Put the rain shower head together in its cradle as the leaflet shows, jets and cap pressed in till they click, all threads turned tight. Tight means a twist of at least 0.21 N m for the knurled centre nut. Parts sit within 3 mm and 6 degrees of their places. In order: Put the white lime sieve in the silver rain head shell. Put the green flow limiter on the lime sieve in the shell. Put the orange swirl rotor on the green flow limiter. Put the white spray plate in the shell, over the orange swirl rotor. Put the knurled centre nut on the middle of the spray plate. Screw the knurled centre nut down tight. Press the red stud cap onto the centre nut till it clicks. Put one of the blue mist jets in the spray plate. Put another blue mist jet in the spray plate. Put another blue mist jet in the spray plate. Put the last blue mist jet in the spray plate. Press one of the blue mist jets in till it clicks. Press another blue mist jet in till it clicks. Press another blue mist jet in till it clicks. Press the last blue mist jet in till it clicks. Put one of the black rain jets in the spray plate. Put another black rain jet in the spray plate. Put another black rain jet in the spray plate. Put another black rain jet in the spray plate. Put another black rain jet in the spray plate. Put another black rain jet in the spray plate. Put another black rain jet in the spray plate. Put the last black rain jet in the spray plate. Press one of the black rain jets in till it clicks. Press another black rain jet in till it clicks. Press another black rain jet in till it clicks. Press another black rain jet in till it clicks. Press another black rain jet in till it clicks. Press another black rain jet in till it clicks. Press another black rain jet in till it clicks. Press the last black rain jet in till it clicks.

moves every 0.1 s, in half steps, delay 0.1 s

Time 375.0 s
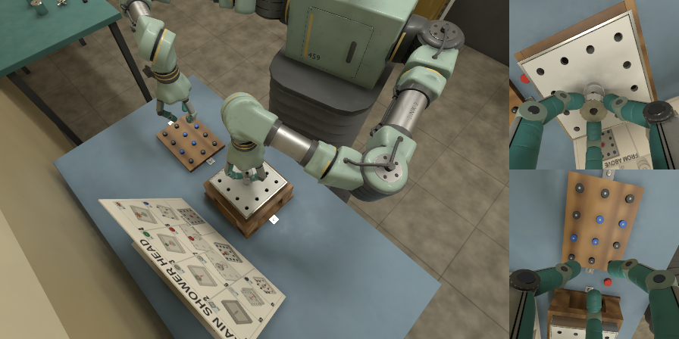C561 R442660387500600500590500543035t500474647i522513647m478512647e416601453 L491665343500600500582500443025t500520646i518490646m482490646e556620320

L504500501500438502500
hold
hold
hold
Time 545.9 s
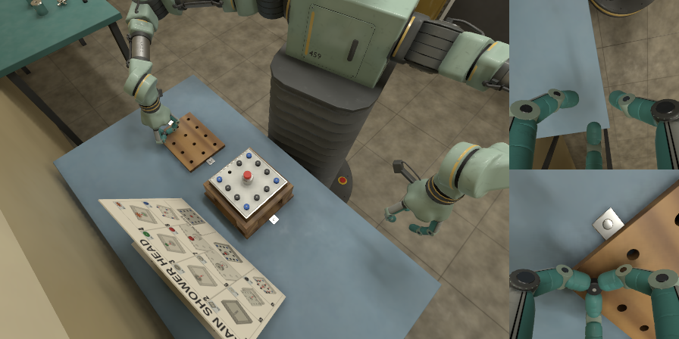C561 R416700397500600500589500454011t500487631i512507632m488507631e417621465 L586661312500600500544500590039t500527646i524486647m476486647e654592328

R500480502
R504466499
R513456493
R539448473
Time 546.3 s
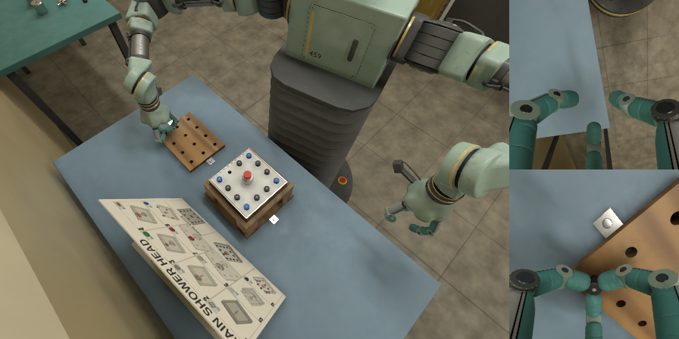C561 R416698397500600500589500454011t500487632i512506632m488507631e417620465 L586661312500600500544500590039t500527646i524486647m476486647e654592328

R567444452
R594442427
R612442415e497488396
R622444408e501486381
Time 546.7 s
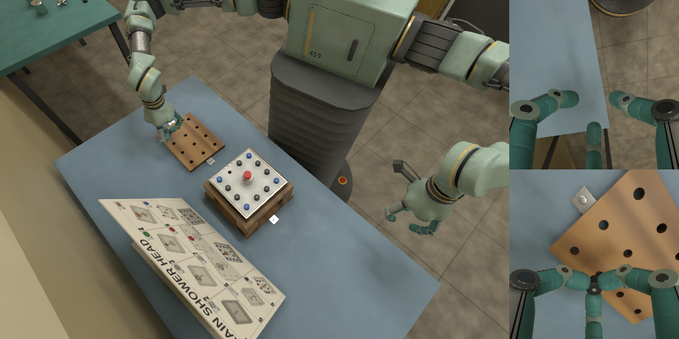C561 R423690392500600500589500454011t500487632i512506632m488507631e416618459 L586661312500600500544500590039t500527646i524486647m476486647e654592328

R624446408
R626448407500500498500
R626448407
R626452407
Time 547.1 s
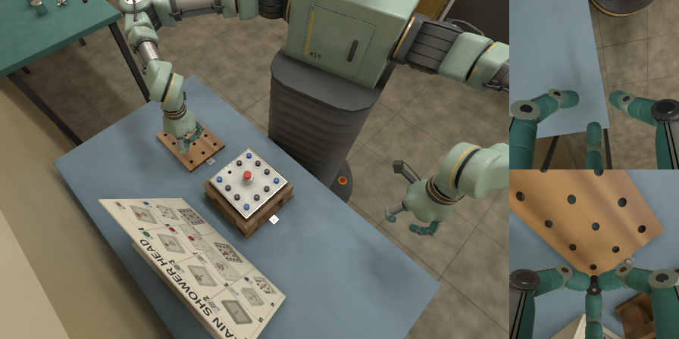C561 R445680374500600500589500454011t500487632i512506632m488507631e417616439 L586661312500600500544500590039t500527646i524486647m476486647e654592328

R624454408
R614462416
R600470428
R576482446
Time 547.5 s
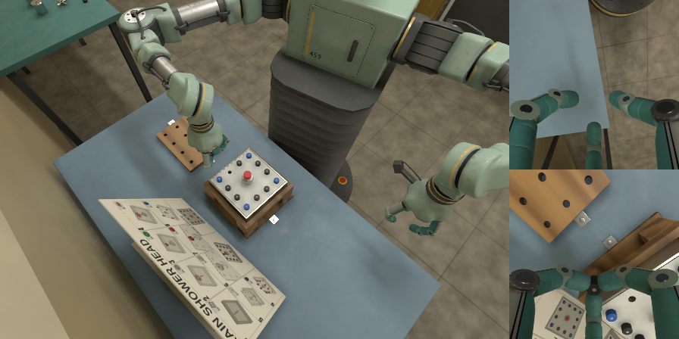C561 R466673358500600500589500454011t500487632i512506632m488507631e424614415 L586661312500600500544500590039t500527646i524486647m476486647e655592328

R553490463
R528498481
hold
R502500500
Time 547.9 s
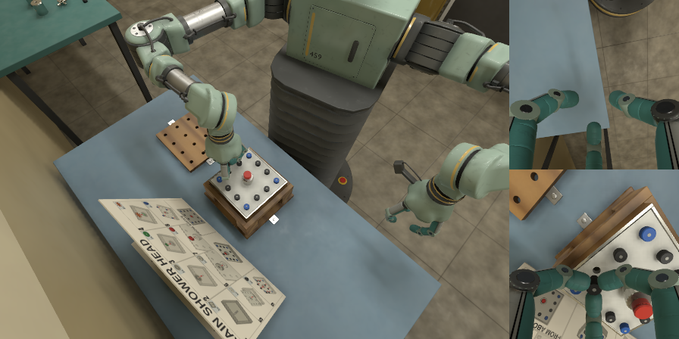C561 R477671350500600500589500454011t500487632i512506632m488507631e430613404 L587661312500600500544500590039t500527646i524486647m476486647e655592328

hold
hold
hold
R499506504
R499516504
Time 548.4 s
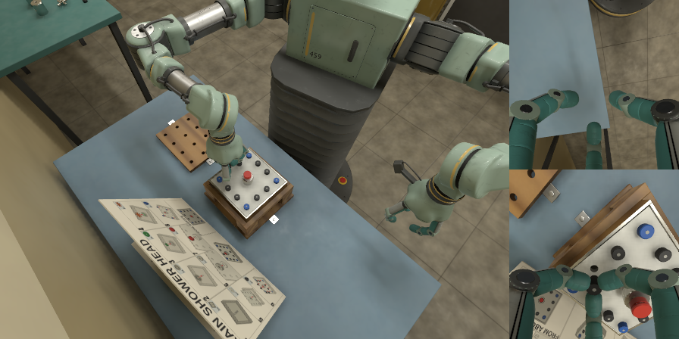C561 R477671350500600500589500454011t500487632i512506632m488507631e431614403 L586661312500600500544500590039t500527646i524486647m476486647e655592328

R499522504
R499522504500502500500
R501518504500514500500
R501514504500526500500
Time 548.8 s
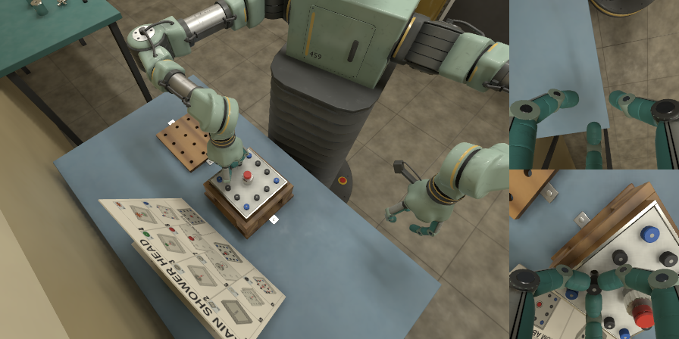C561 R477674350500600500589500454011t500487632i512506632m488507631e431616403 L586661312500600500544500590039t500527646i524486647m476486647e655592328

R500510502500536500500
R500510502500540500500
R499510502500542500500
R501508504500540500500
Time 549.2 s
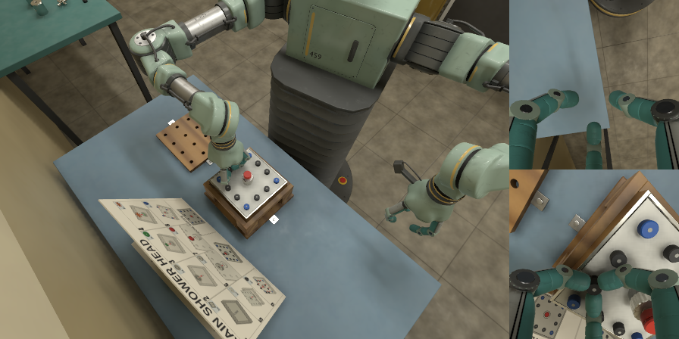C561 R477677350500600500580500439011t500487632i512506632m488507631e431619403 L586661312500600500544500590039t500527646i524486647m476486647e655592328

R499504504500528500500
hold
hold
hold
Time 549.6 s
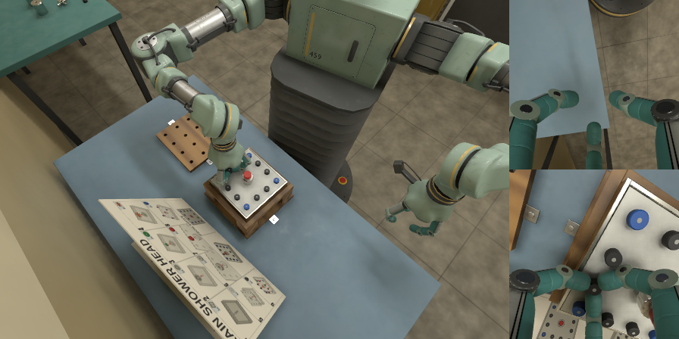C561 R477678350500600500567500426011t500487631i512506631m488507631e431621403 L586661312500600500544500590039t500527646i524486647m476486647e655592328

Rt500503498i494497497m506497497
Rt500501499i498499499m502499499
Rt500499500i501500500m499500500
Rt500498500i502501500m498501500
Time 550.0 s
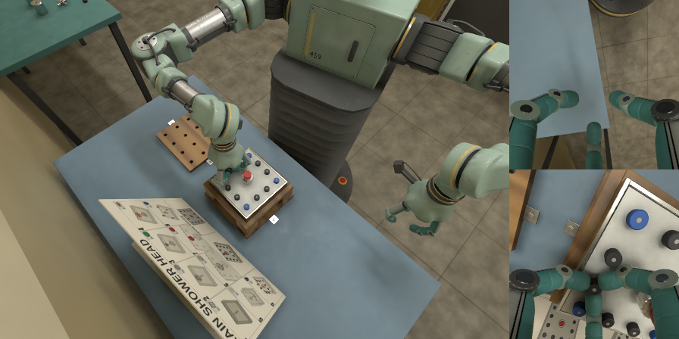C561 R477678350500600500567500426012t500486632i512507632m487507632e431621404 L586661312500600500544500590039t500527646i524486647m476486647e655592328

R500498502t500497500i503501500m498501500
Rt500497500i503501500m498501500
R500498502
Rt500498500i501501500
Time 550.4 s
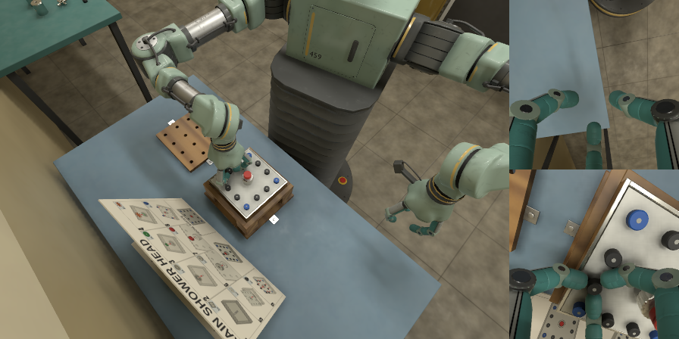C561 R477678350500600500567500426018t500483632i515508632m485508632e431621403 L586661312500600500544500590039t500527646i524486647m476486647e655592328

R499494502i501501500m499501500
R499480502i501501500
R499462502t500499501
R500452502t500499501
R500456502
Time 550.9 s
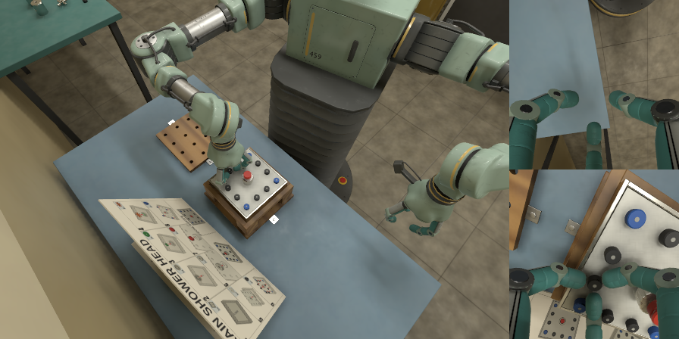C561 R477676350500600500567500426021t500482632i516509632m484509632e431620403 L586661312500600500544500590039t500527646i524486647m476486647e655592328

R500470502
hold
hold
R499496502
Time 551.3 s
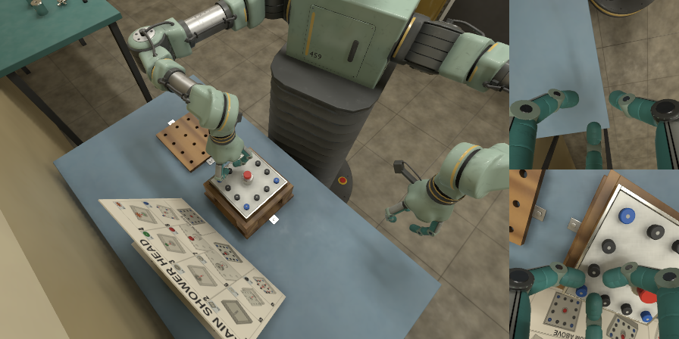C561 R478670350500600500567500426022t500481633i516509632m484509632e431616403 L586661312500600500544500590039t500527646i524486647m476486647e655592328

hold
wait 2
Rt500505504i493496502m507496502
Rt500508508
Rt500508507i493496502m507496502
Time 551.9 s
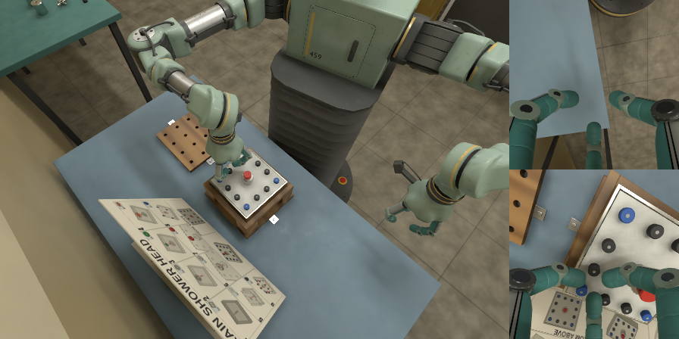C561 R477670350500600500567500426016t500483635i514508634m486508634e431616403 L586661312500600500544500590039t500527646i524486647m476486647e655592328

Rt500512502i492496501m507496501
Rt500512499i492496501m508496501
Rt500509499i492496501m508496501
Ri493495500m508496500
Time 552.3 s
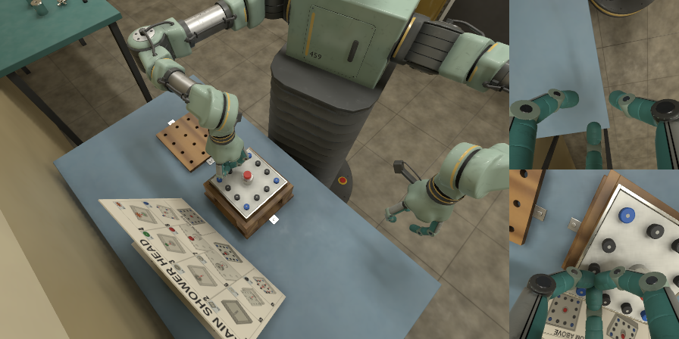C561 R477670350500600500567500426000t500494640i507504636m493504636e431616403 L586661312500600500544500590039t500527646i524486647m476486647e655592328

Rt500504499i493495500m507495500
Ri494497501m506496501
Rt500504498i496498501m504498501
Rt500503500i497499502m503499502
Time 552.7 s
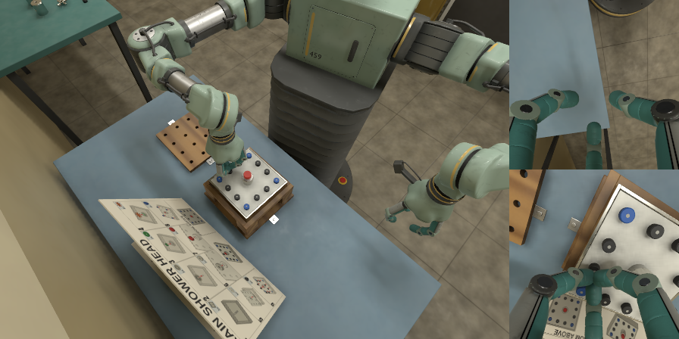C561 R477670350500600500567500426000t500492644i506503642m494503642e431616403 L586661312500600500544500590039t500527646i524486647m476486647e655592328

Rt500501501i499500502m501500502
Rt500500502i500500503m501500503
Ri500501503m500501503
R500504502
R500512502i499500500
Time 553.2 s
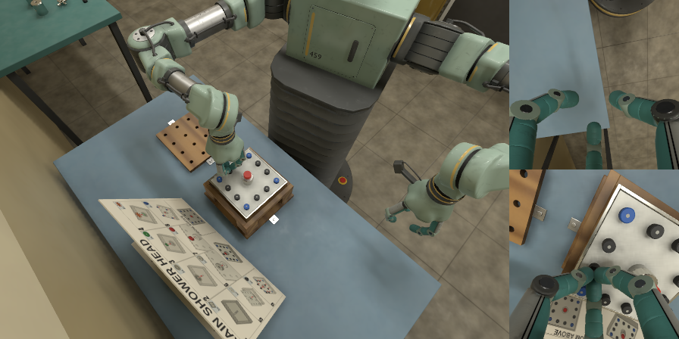C561 R477670350500600500567500426001t500491647i508504646m493504646e431616403 L586661312500600500544500590039t500527646i524486647m476486647e655592328

R500522502
R499526502
R499522504
R499520504m501499499
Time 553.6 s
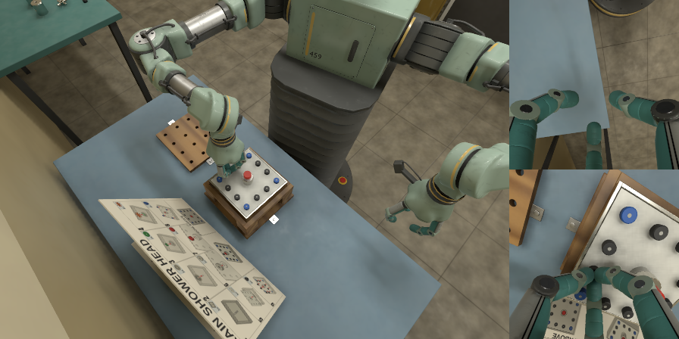C561 R477672350500600500567500426001t500491647i508504647m492505647e431618403 L587661312500600500544500590039t500527646i524486647m476486647e655592328

R499506504t500502499i498498499m502498498
R499486502m503498498
R498474482i497497499m504497498
R498470447t500502500i496496499m505496498
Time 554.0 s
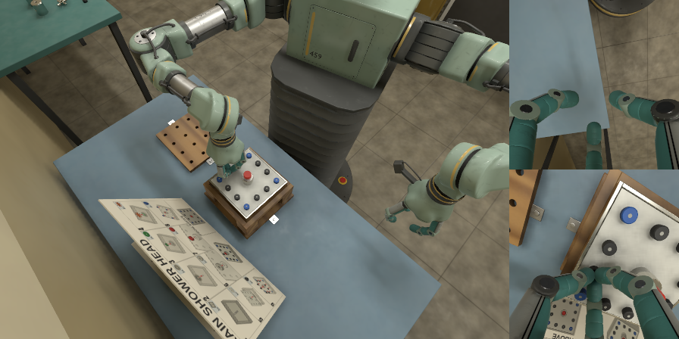C561 R477672350500600500567500426001t500492646i508505647m493505646e431618403 L586661312500600500544500590039t500527646i524486647m476486647e654592328

R502480428t500501500i498498500m502498500
R503496432t500501500i499500500m501500500
R501510452t500501499m500500499
R499518478i500500499m500500499
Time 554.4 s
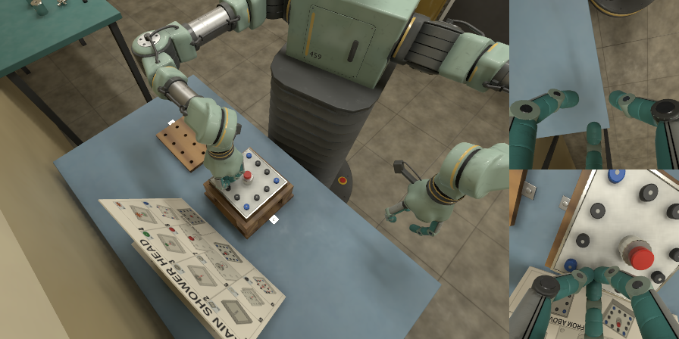C561 R478669338500600501567500426001t500491647i507504648m493504647e436615396 L587661312500600500544500590039t500527646i524486647m476486647e655592328

R497524495
R499526502m501500500
R499522504
hold
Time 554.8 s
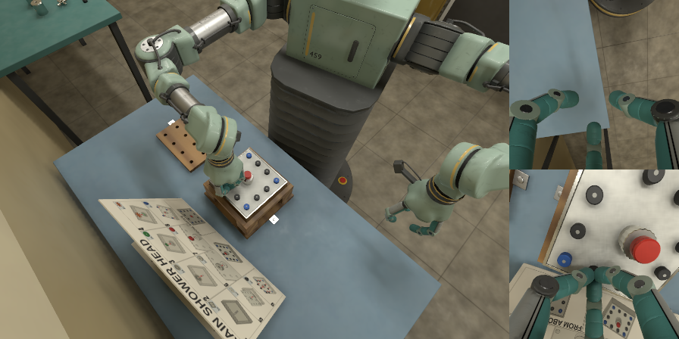C561 R477672336500600500567500426001t500492646i508504647m493504646e437616395 L586661312500600500544500590039t500527646i524486647m476486647e655592328

R499508506t500501500i498500499m500500502
R499490504i497500499m501499502
R509478496t500501501i496500499m502499502
R526474478t500501500i498499500m501499502
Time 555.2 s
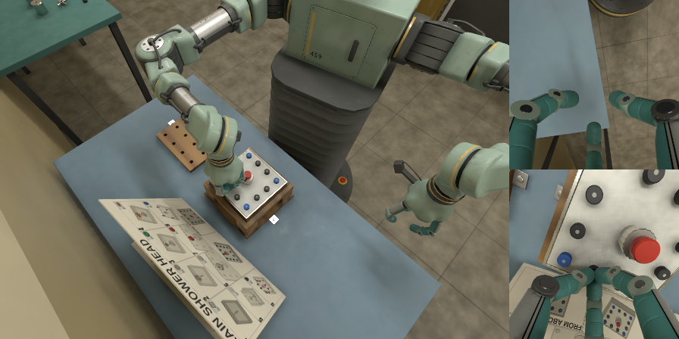C561 R477672336500600500567500426001t500492647i508504647m493504646e437616395 L587661312500600500544500590039t500527646i524486647m476486647e654592328

R539478466i499499500m501500500
R539492466t500501499m500500498
R528506477i500499499
R512518489
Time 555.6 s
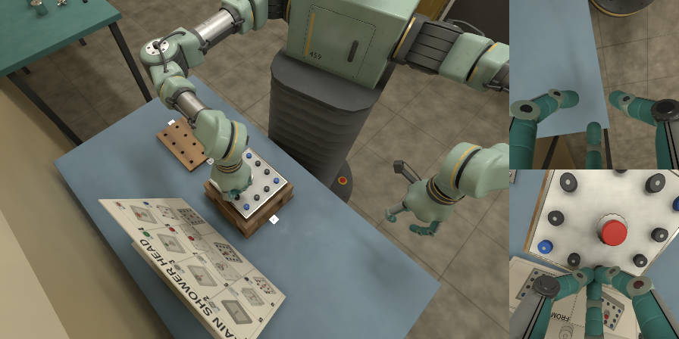C561 R482669331500600500567500426001t500491647i507504647m493504648e442614389 L586661312500600500544500590039t500527646i524486647m476486647e655592328

R502524500
R499528504
R501522504i499500500
R501520504i498499500m502499500
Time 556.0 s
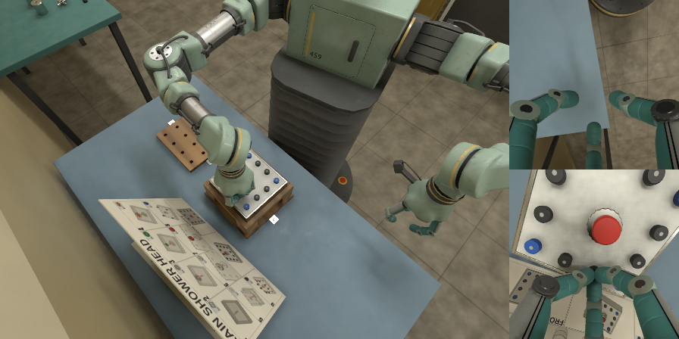C561 R484672330500600500567500426001t500492647i508504647m492505647e444616388 L586661312500600500544500590039t500527646i524486647m476486647e655592328

R501506504i497498500m503498499
R501486504i496498499m504497499
R521474503m505497498
R556470503i496498498m506497498
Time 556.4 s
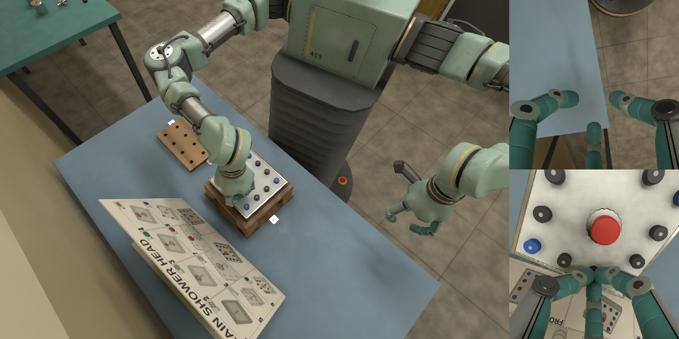C561 R484672329500600500567500426001t500491647i507504647m492504647e444616388 L586661312500600500544500590039t500527646i524486647m476486647e654592328

R579478504i498499499m503499499
R575496505i500500499m501500499
R550508505m500500499
R525520502m500500499
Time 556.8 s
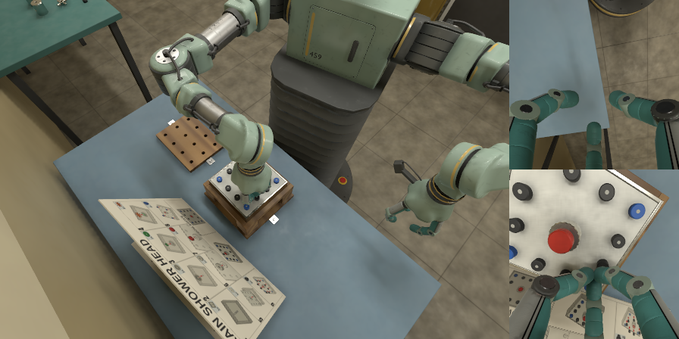C561 R496669330500600500567500426001t500491647i507504647m493504647e449615383 L587661312500600500544500590039t500527646i524486647m476486647e655592328

R507524503
R499528502
R499522504
Rm500500501
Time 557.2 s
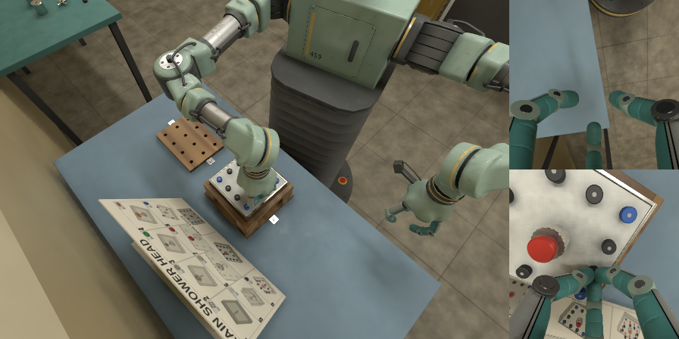C561 R498672329500600500567500426001t500492647i508504647m493504646e450617382 L586661312500600500544500590039t500527646i524486647m476486647e654592328

R499508506m499500502
R499490504m499500503
R509478514m500499503
R526474531m499499503
